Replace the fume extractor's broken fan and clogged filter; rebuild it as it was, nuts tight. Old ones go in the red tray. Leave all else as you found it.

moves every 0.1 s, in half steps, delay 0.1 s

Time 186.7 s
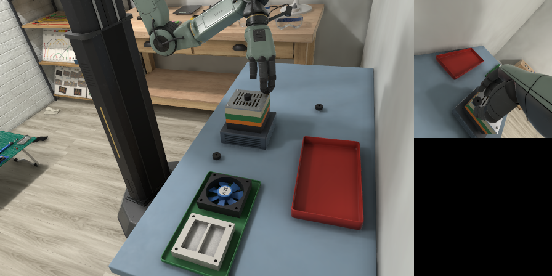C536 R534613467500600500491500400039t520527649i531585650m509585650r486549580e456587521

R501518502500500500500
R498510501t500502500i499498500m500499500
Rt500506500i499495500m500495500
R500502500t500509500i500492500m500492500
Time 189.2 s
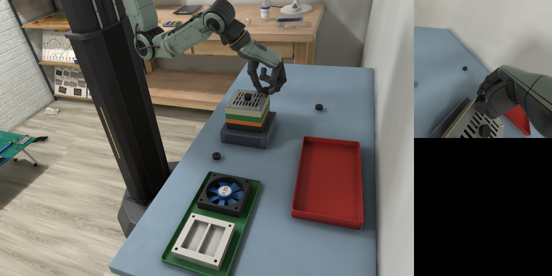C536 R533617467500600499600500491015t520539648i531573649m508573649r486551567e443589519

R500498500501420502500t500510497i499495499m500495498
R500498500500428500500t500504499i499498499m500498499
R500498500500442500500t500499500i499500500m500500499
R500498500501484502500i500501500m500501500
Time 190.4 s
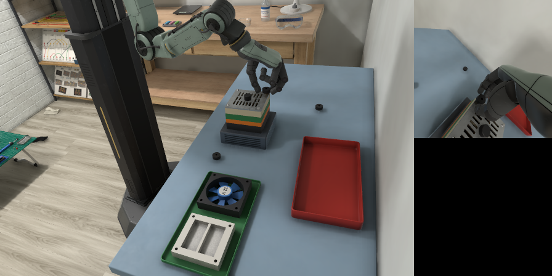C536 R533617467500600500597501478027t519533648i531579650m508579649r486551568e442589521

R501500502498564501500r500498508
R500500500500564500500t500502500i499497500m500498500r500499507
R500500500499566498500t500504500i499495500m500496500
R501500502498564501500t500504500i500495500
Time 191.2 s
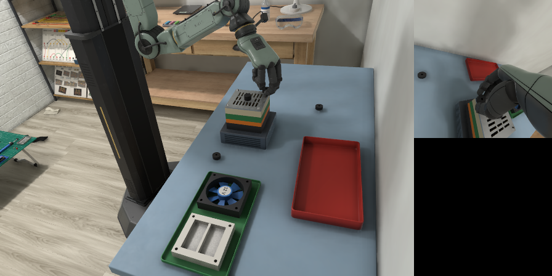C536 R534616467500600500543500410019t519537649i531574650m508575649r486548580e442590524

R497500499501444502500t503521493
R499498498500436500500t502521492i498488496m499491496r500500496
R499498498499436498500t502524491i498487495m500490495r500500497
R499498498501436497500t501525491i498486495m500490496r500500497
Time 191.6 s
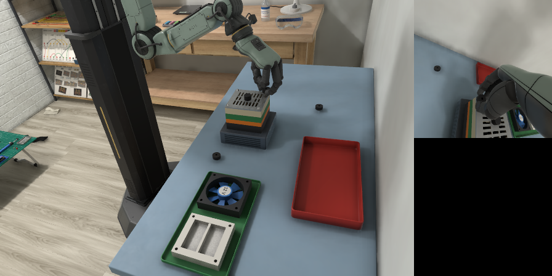C536 R533617467499600500572501431015t521540647i531574650m507573648r486548576e439590525

R499498498502434499500t501524491r500501497
R502498499500434500500t501523492i498487496r500501497
R502498499500432500500t501521492i498488496m500491496r500501497
R500498500502428499500t501521493i498489497m500492497r500501497
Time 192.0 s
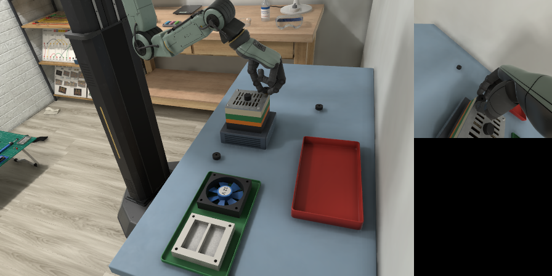C536 R533617467500600499596500474014t520540648i531573649m508573648r486549571e441590522

R502498499502424499500t501519494i498490497m500493497
R502498499501420502500t501518494i498491497r500501498
R502498499501424502500t500509497i499495498m500496498r500501500
R502498499502436499500t500501500i501500500m500499500r500499501
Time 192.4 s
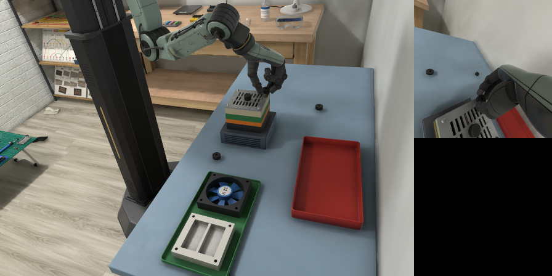C536 R533617467500600499595500531015t520539648i531573650m508574649r486550568e449587511

R500498500500470500500t500500499i500501500m500501500
R500498500501518502500t500500499
R499500503501554502500t499500500i499501500m500501500
R498500501500574500500i500501500m500502500
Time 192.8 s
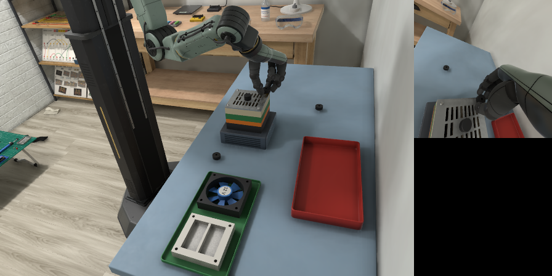C536 R533617467500600500587500550019t520537648i531574650m508575649r486550569e453586507

R498500501500580500500t500498500i500504500m500504500
R501500502500578500500t501497500
R501500502498574501500
R501500502497570499500t500498500i500502500r500499504
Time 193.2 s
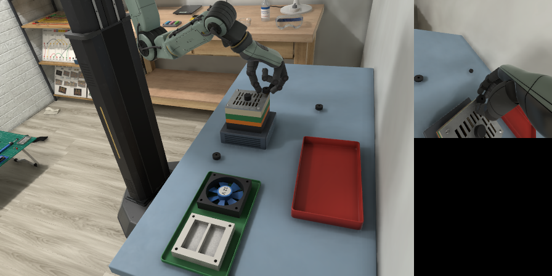C536 R533616467500600501600500495024t520535648i531578650m508578649r486549569e444589518

R499500503497566499500r500499507
R498500501497564499500t500499501m500501501r500499507
R500502500498564501500r500500505
R503500501500564500500r500500503
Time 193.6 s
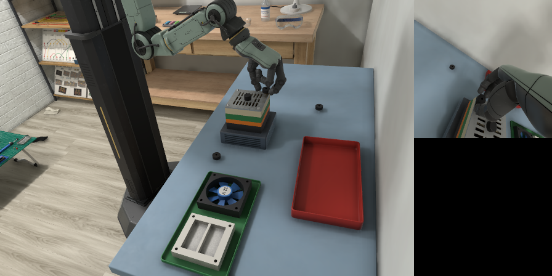C536 R533616467500600500584500446027t520533648i531580650m508579649r486548576e439590524

R503500501500564500500r500500502
R500500500498566501500t500499500
R501500502498568501500r500500501
R501500502499572503500
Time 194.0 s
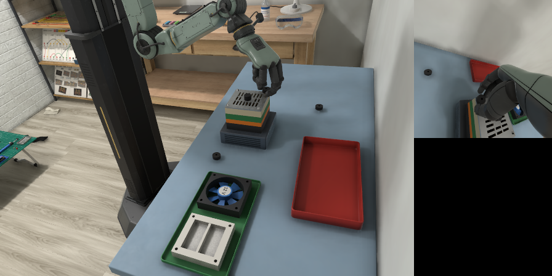C536 R533616467500600500548500413028t520532649i531580650m508580650r486548579e441590525

R502500499499570503500t500504500i499497500m500497500
R503500501501560502500t500506500i499495500m500495500
R501500502501542502500m500495500
R500500500499520503500t500501500i500498500m500499500
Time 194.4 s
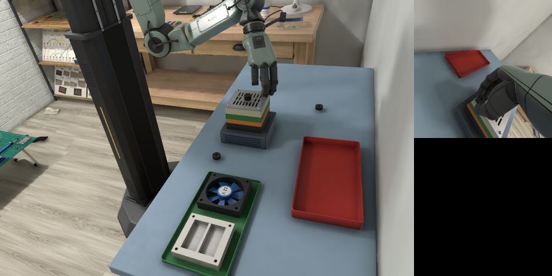C536 R534616467501600500500500400023t520535649i531577650m508577650r486548580e452588522

Rt501511497i500496499m500495498r500500499
Rt502523492i499490497m499490495r500500496
Rt502525491i499490496m499489495
R499500498500490500500i498489496m500488495r500500496
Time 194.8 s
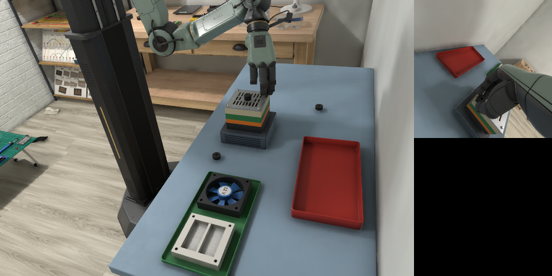C536 R534616467500600500491500400016t520539648i531574649m508575649r486548578e454588522

R499498498502470499500t502524491i498489496r500500497
R499498498502450499500r500500497
R499498498500436500500t502524492m499489496r500501497
R499498498499430498500t502523492i498490497r500501497
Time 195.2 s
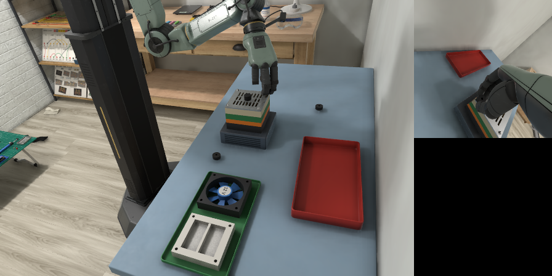C536 R534617467500600501512501401015t520539648i531573649m508574649r486548573e449589523

R499500498499430498500t502522492i498491497m499490496r500501497
R499500498499432498500t502519494i499492498m500492497r500501497
R499500498500434500500t502518494
R499500498502434499500t501517495i499492498r500502498
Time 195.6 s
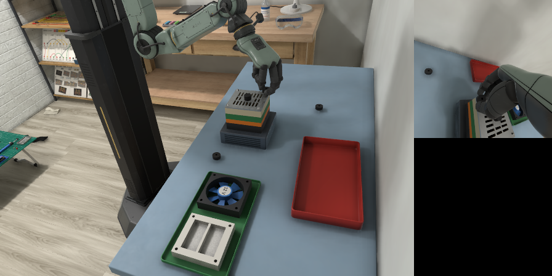C536 R533617467499600500560500420015t520539648i530574649m507574649r486550569e440590525

R499500498502436499500t501516495i498493498m500493497
R500500500501436497500
R500500500499436498500t501514496i499494498m500494498
R499500498500434500500
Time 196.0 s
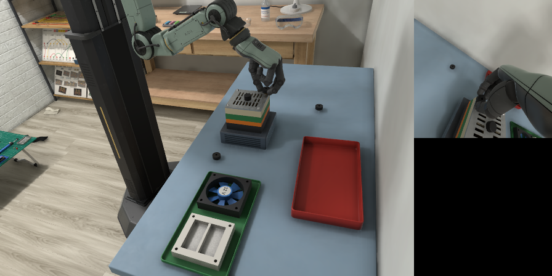C536 R533616467500600500591500458015t520539648i530574649m508574649r486552567e439590524

R500500500503430501500t500514496
R502500499503426501500t500513496
R502500499500422500500
R500500500500422500500t501508498i499497499m500496499
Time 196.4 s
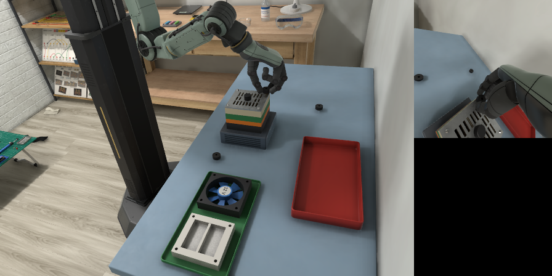C536 R533616467500600500599500511016t519539648i531573649m508574650r486552567e446588516

R502500499501430502500t500501500i500499500m500499500
R502500499501458502500t500499500i500501500m500501500
R500500500501506502500
R498500501501548502500t499500500i500501500m500502500
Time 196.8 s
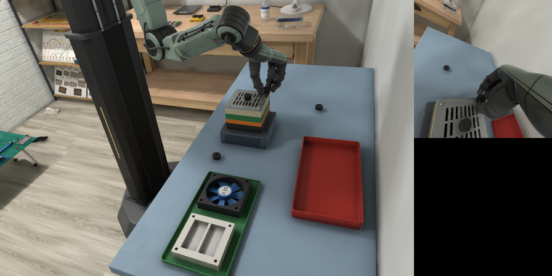C536 R533616467501600499583500556018t520537649i531574650m508575650r486552567e454585505

R498500501500570500500t499500500i500501500
R499500503500580500500t500496500i500504500m500504500
R501500502500578500500i500505500
R500500500497574499500r500499501
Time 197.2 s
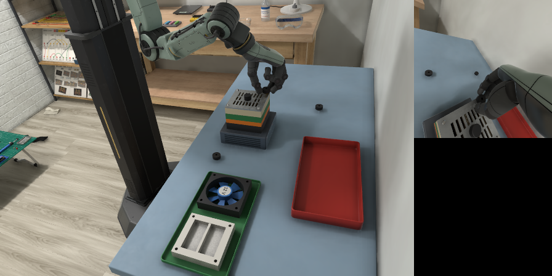C536 R533616467499600500599501512022t519536649i531577650m508577650r486552567e447588515

R500500500497570499500i500501500m500501500r500498506
R501500502499566498500t500499500
R501500502497564499500r500499507
R499500503498564501500r500499506
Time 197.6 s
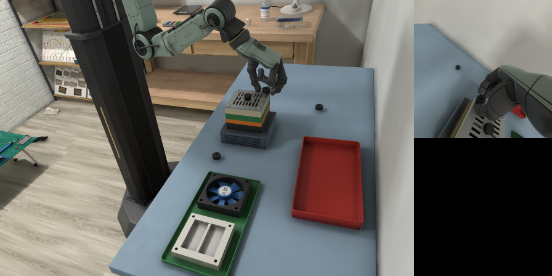C536 R533616467500600501591500459028t519533649i531580650m508580650r486550572e440590523

R501500502498564501500r500499505
R503500501498564501500r500499503
R502500499498566501500
R500500500500568500500t500504500i500498500m500496500r500500501
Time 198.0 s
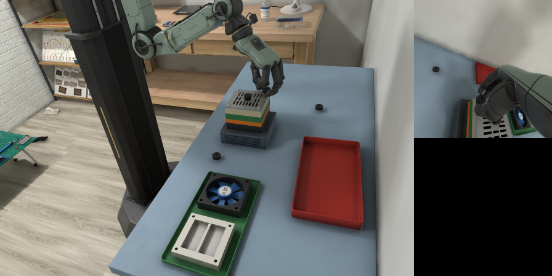C536 R533616467500600500561500421028t519532649i531580650m508580650r486548579e440590525

R501500502500570500500t500505500i500496500m500495500
R503500501498570501500t500505500m500495500
R503500501499562503500t500504500i500496500m500496500
R502500499501540502500t501502499i499500500m500499499
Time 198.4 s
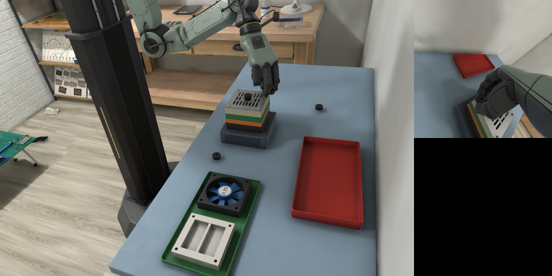C536 R533616467501600500513500401020t519536649i531577650m508575650r486548580e448589523

R502500499501500502500t502514496i499495499m500494497r500500498
R500500500501462502500t504524492i498490497m500489495r500500496
R499498498501438502500t504527490i499489496m499488495
R499498498500428500500t503526491i499488496m499488495r500500496
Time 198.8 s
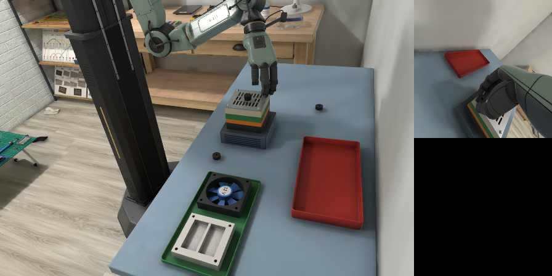C536 R533617467500600500509500400016t519538648i530575650m508573649r486548578e450589523

R500498500499428498500t502524492m499490496r500500497
R500498500499432498500t502523492m500491496r500500497
R500498500500434500500t501521493i498490497r500501497
R500498500502436499500t500519494i498491497m500492497r500501497
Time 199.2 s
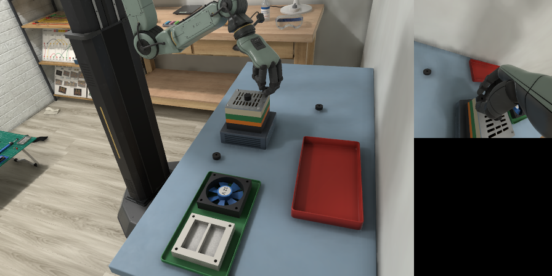C536 R533617467499600500559500419015t520539648i531574649m507572649r486548573e440590525

R500498500501436497500t500517495i498492498m500493498r500501497
R500498500499436498500t500516495r500501497
R500500500500436500500t500515496i499493498m500494498
R502500499500434500500t499513496r500502498
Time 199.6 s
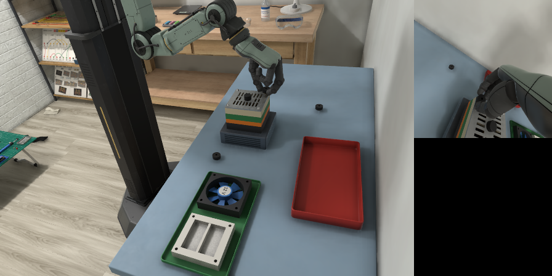C536 R533616467500600499590500456015t520539648i531575650m507573650r486550569e439590524

R500500500502432499500t499512497i499494498m501495498
R500500500503428501500t499511497m501496498
R500500500501422502500t499510497i499495499
R500500500501420502500t500507498i499497499m500497499
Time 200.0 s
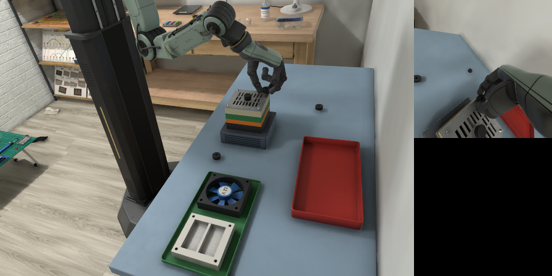C536 R533616467500600500600500507016t519538649i531575650m508573650r486552567e445589516

R500500500501430502500t500502500i500499500m500499500
R500500500500450500500t501500500i500501500m499500500
R500500500500496500500t500499500m500501500
R498500501501540502500i500501500
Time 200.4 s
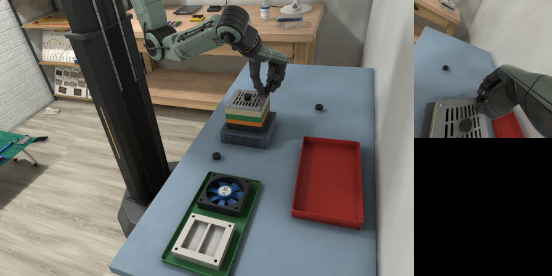C536 R533616466501600499583500555018t520537649i531576650m508573650r486552567e454585505

R499500503501568502500i500501500m500502500
R499500503500580500500t500497500i500503500m500503500
R498500501499580498500t500495500i500504500m500506500r500498504
R500500500499576498500m500506499r500499506
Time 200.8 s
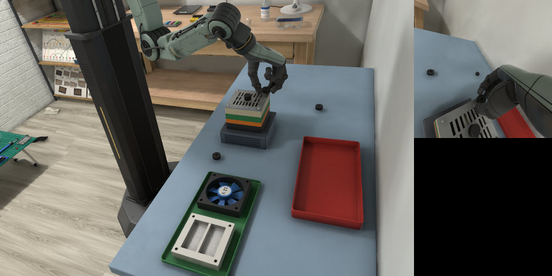C536 R533616467499600500599501515022t519536649i531578650m508577650r486552567e447588514

R501498502497572499500t500498500i500501500m500503500r500499506
R501498502497568499500r500499507
R500500500497566499500m500499500
R500500500497564499500r500499504
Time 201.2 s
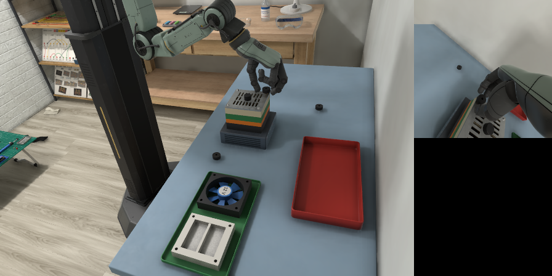C536 R533616467499600501592501462030t519531649i531580650m508582650r486550575e440590523

R503498501497564499500r500499502
R503498501500564500500r500499502
R502498499500566500500
R502500499498568501500t501504500i500497500m500497500
